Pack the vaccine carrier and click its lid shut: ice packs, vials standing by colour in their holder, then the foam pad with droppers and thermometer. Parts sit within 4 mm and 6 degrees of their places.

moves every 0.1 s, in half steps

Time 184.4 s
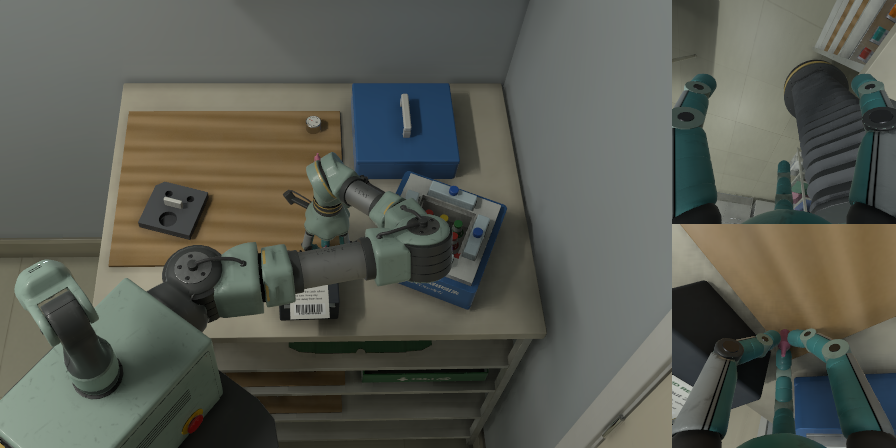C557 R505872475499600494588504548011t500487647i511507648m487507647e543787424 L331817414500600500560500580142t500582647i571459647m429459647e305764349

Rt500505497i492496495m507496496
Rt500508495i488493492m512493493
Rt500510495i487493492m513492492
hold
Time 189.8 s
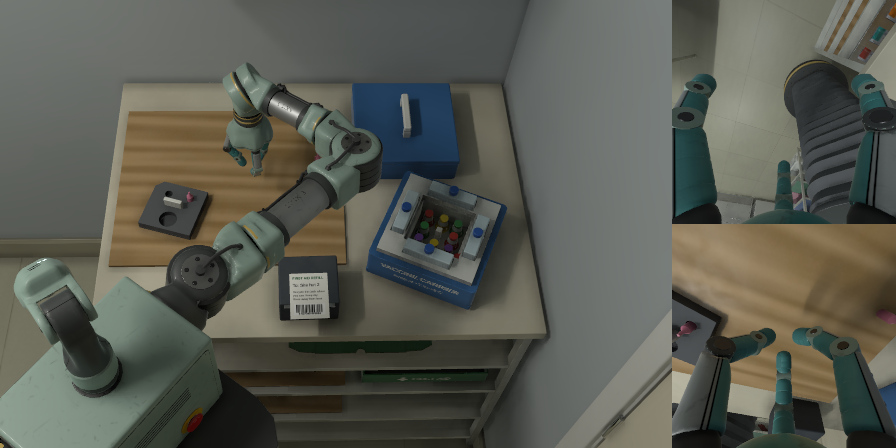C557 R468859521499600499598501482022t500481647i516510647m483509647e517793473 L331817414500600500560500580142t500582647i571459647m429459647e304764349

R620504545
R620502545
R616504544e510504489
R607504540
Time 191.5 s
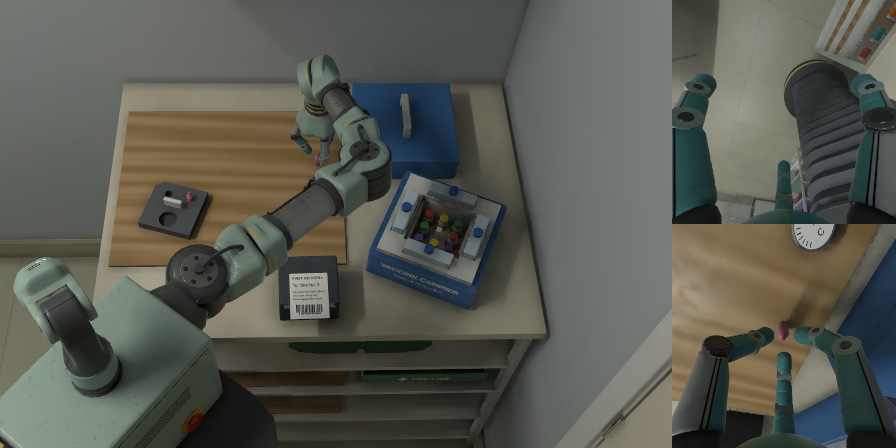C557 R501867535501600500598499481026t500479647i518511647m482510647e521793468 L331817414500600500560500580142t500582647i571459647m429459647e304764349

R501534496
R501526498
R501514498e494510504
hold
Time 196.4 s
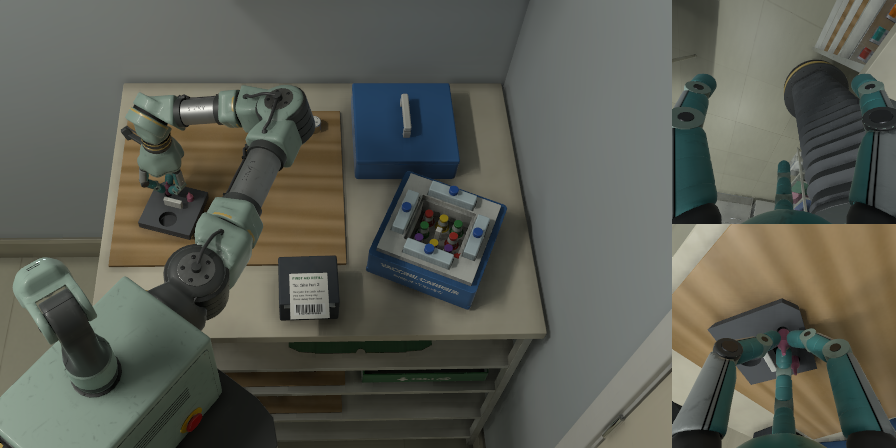C557 R420867510500600500591500542009t500487647i511506647m490506647e486787493 L331817414500600500560500580142t500582647i571459647m429459647e304764349

R499518497
R501518498t500510495m511492493
R501516498
R501508496
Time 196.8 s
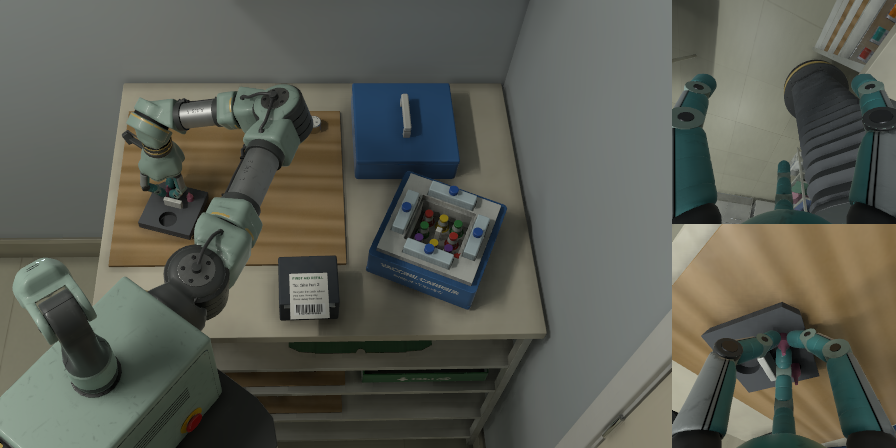C557 R420870510500600501591500542009t500487646i511506647m490506647e485788493 L331817414500600500560500580142t500582647i571459647m429459647e304763349

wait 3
Rt500508496i491494495m509494495
R501496498t500503499i497498499m503498499
R501494498t500499500i501500500m499500500
R501490498t500498500i502501500m498501500
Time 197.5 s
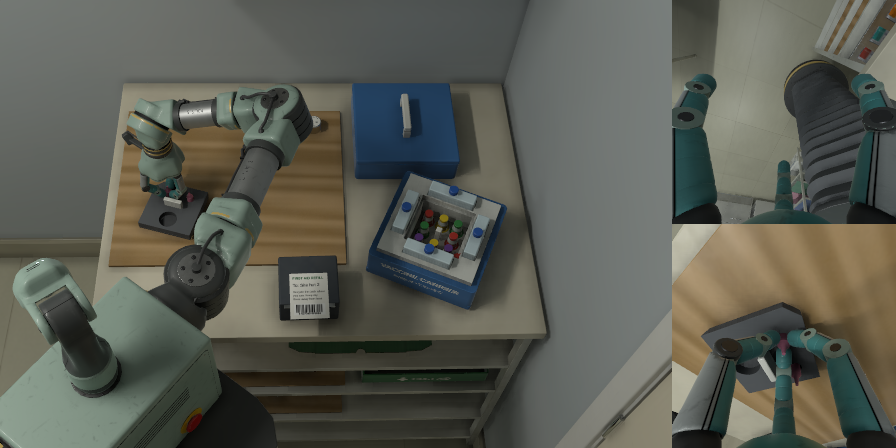C557 R420870510500600501591500542011t500486647i512506647m489506647e485788493 L331817414500600500560500580142t500582647i571459647m429459647e304763349

R501478498t500497499i503502499m497502499
R501464498t500496500i503502500m497502500
R501448496t500496500i503502500m496503500
R501438496t500498500
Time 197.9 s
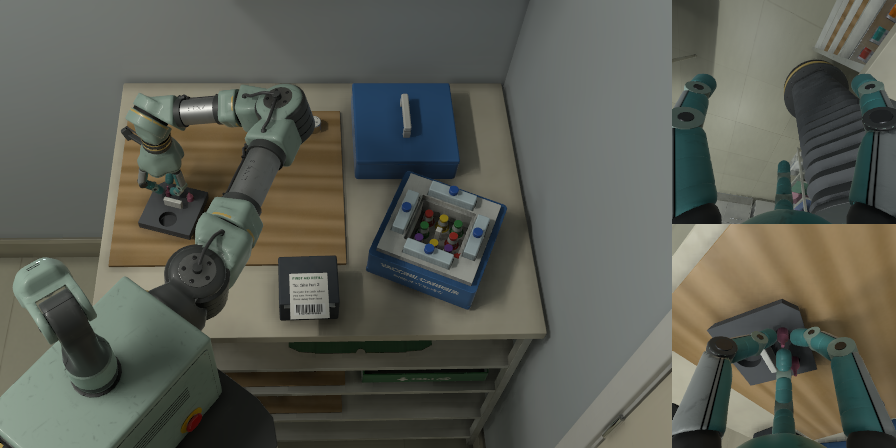C557 R420866510500600501591500542018t500482647i515508647m486508647e486787493 L331817414500600500560500580142t500582647i571459647m429459647e304763349

R499442496
R499454497i501501500
R501474498
R501486498
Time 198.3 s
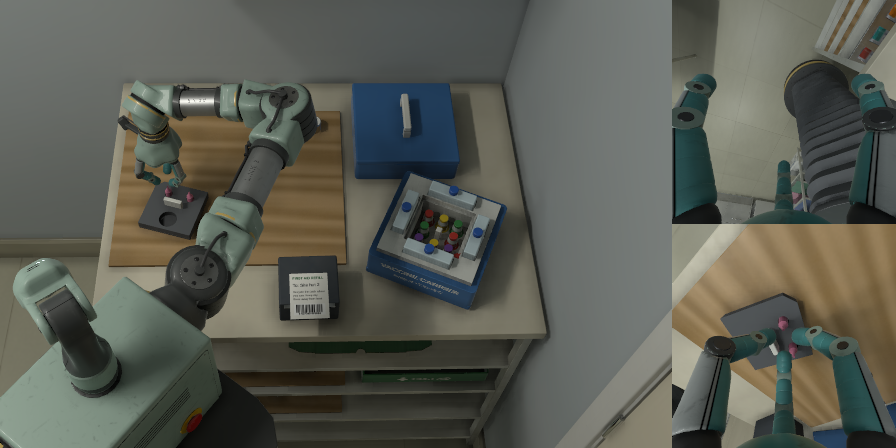C557 R420858510500600501591500542021t500481646i516509647m484510647e488785492 L331817414500600500560500580142t500582647i571459647m429459647e304763349

hold
hold
B499499500
B494495498
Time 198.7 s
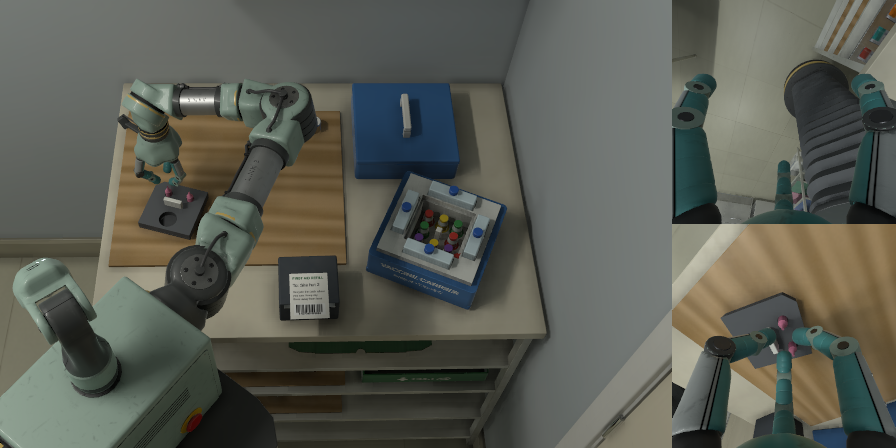C557 R420857510500600501591500542022t500481646i517510647m484510647e488785492 L331817414500600500560500580142t500582647i571459647m429459647e305763349

B484487496
B472477492
R511498498499500502500 B462468490
R515498499 B455462488
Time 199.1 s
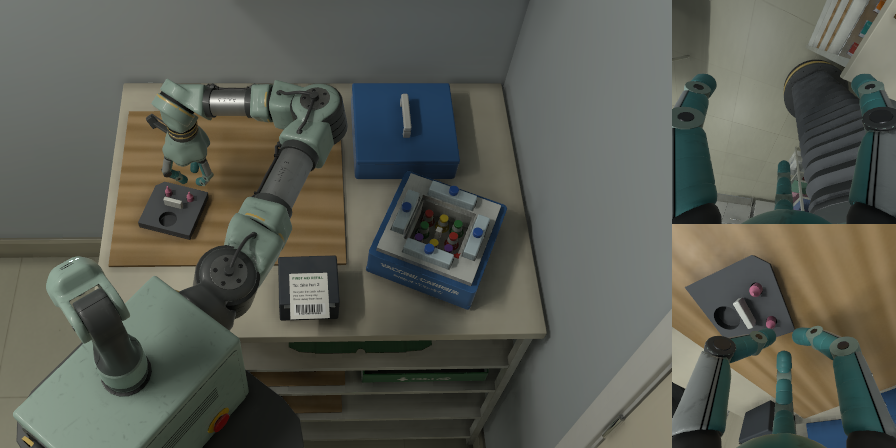C557 R439857510500600501592499540022t500481646i517510647m484510647e504785491 L347817416500600500562500579142t500582647i571459647m429459647e317763352

B451460487
B452460487
B456464488
B464470490
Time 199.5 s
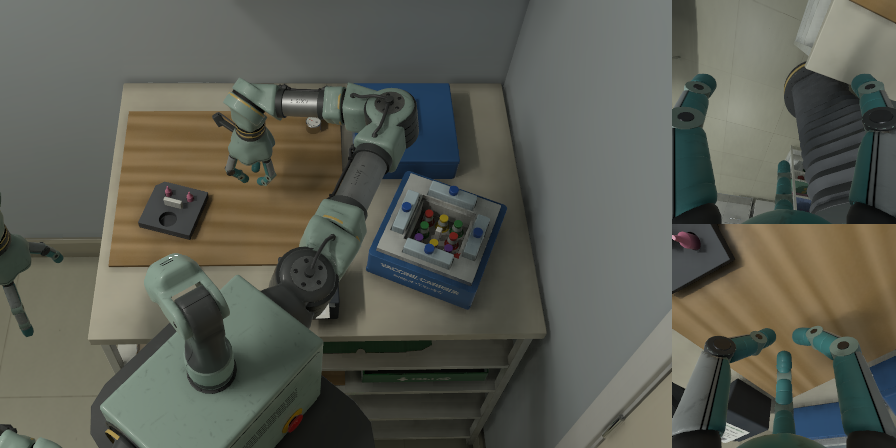C557 R470858511499600500593501536022t500481646i517510647m484510647e532785490 L375817421500600500565501576142t500582647i571459647m429459647e342763357

B473478492
B486488496
hold
hold
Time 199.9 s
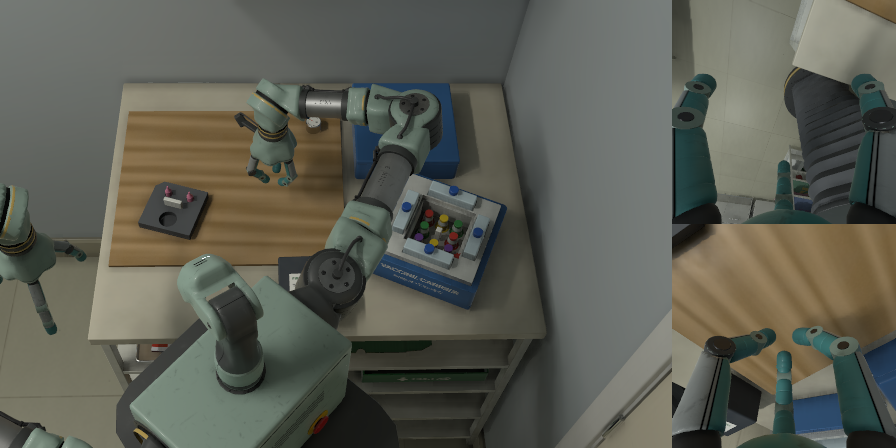C557 R477857511500600500594500535022t500481646i517510647m484510647e542785489 L382817422500600500565500576142t500582647i571459647m429459647e351764358

hold
hold
hold
hold
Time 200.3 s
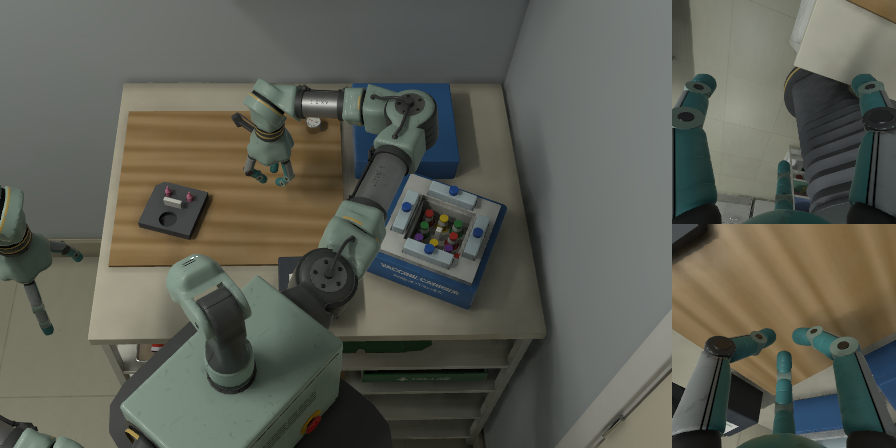C557 R477857511500600500594500535022t500481646i517510647m484510647e543785489 L381817422500600500565500576142t500582647i571459647m429459647e351763358

hold
hold
hold
hold
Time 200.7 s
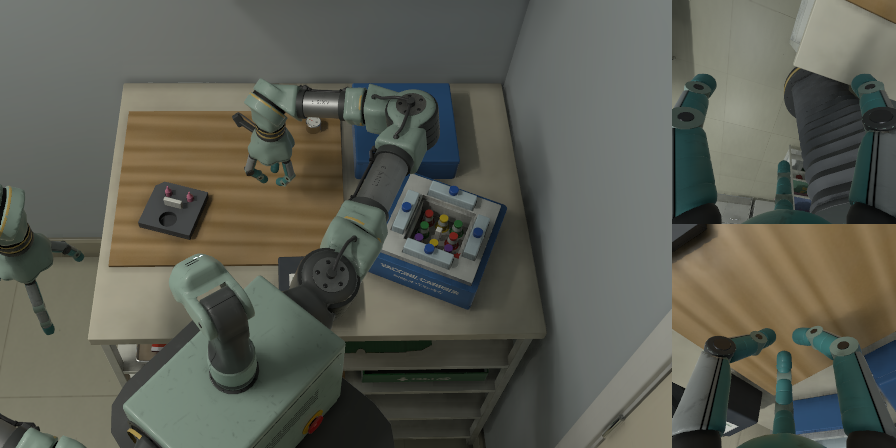C557 R477857511500600500594500535022t500481646i517510647m484510647e543785489 L381817422500600500565500576142t500582647i571459647m429459647e351763358

hold
R503496499
R509494511500504500500
R513492530500510500500
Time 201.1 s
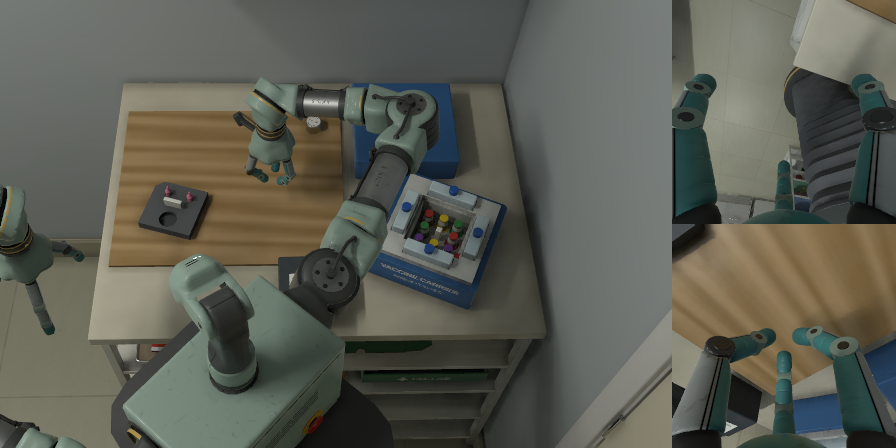C557 R478857512500600500594500534022t500481646i517510647m484510647e543785489 L381817422500600500565500576142t500582647i571459647m429459647e351763358

R524496555500520500500
R533502577500528500500
R543508593500538500500
R548512603500546500500
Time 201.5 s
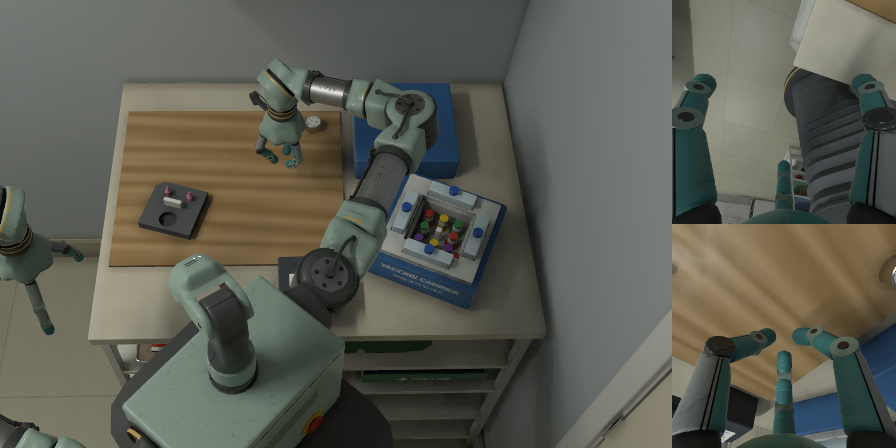C557 R483858526500600499599500517022t500481646i517510647m484510647e543785489 L381817422500600500565500576142t500582647i571459647m429459647e351763358

R548512607502552501500
R548514607503554499500
R549512605503554499500
R546512602503550499500
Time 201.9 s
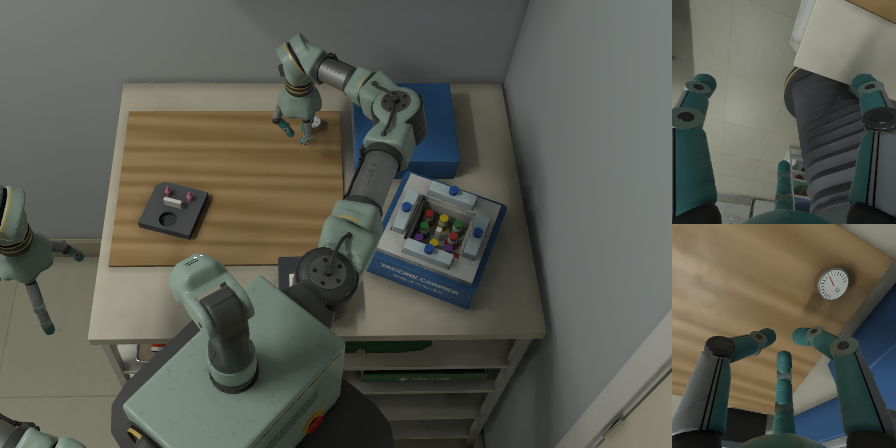C557 R492861545500600499599500485022t500481646i517510647m484510647e537786492 L381817422500600500565500576142t500582647i571459647m429459647e351763358

R543512593502542501500
R536514580502532501500
R527514558502522501500
R518514536503514499500
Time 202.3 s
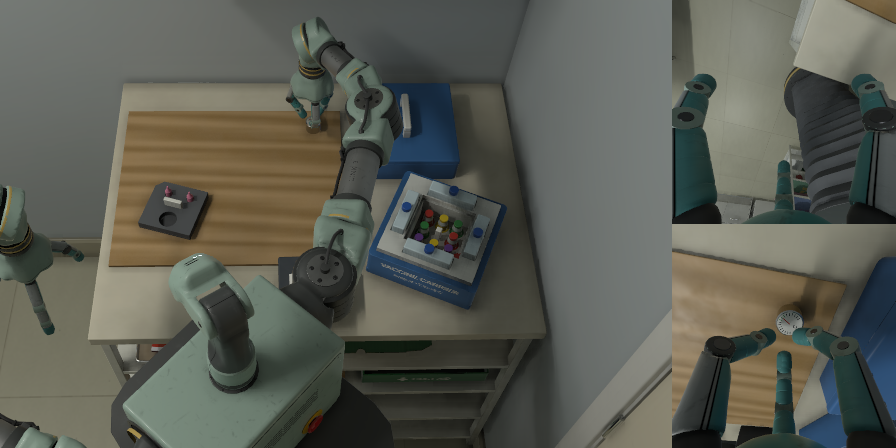C557 R498864559499600499594500466022t500481646i517510647m484510647e526789495 L381817422500600500565500576142t500582647i571459647m429459647e351763358

R509508516
hold
R503498499
hold
hold
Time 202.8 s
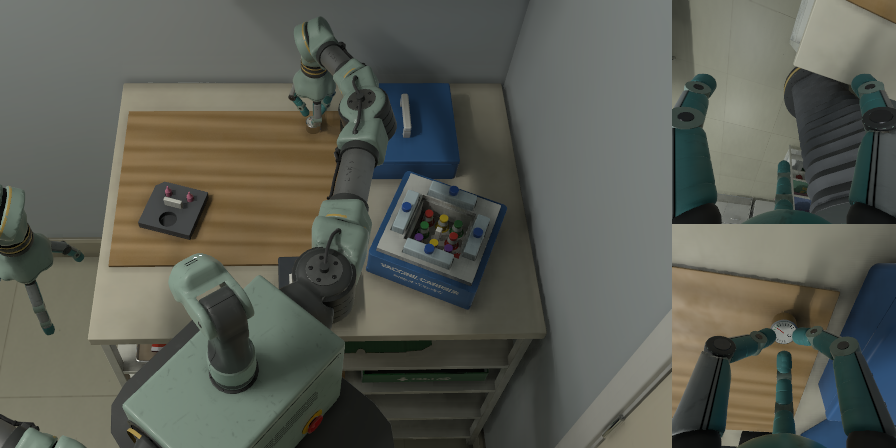C557 R499866561500600500593500465022t500481646i517510647m484510647e523791496 L381817422500600500565500576142t500582647i571459647m429459647e351763358

R499498497t500496500i503502500m496502500
R499502497t500487500i511506500m489506500
R501508498
R501512496
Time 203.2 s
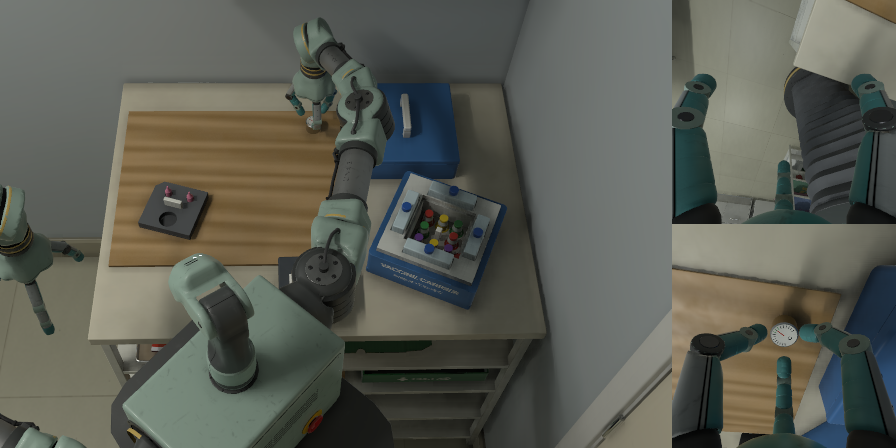C557 R499867561500600500594500465043t500470646i525514647m475515647e523791496 L381817422500600500565500576142t500582647i571459647m429459647e351763358

R501518496
R501520496
R501520496
R499516496
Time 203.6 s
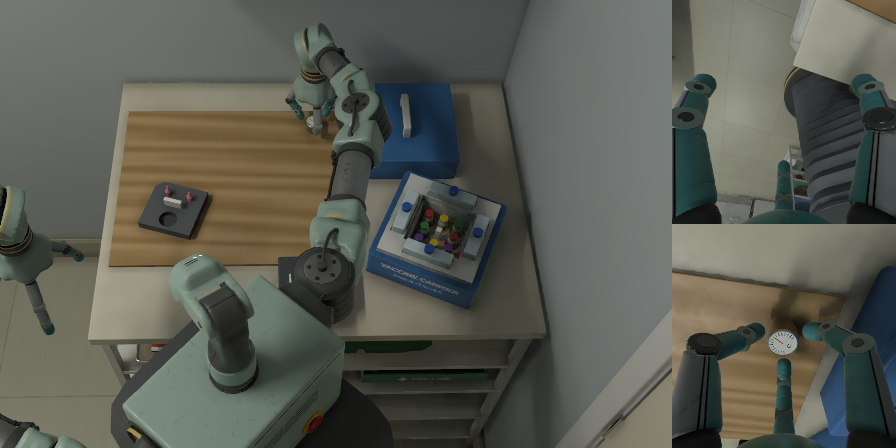C557 R499871561500600500593500465047t500468646i527516647m473516647e521793496 L381817422500600500565500576142t500582647i571459647m429459647e351763358

hold
hold
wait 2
R502496494
Rt500504500i496498500m504498500
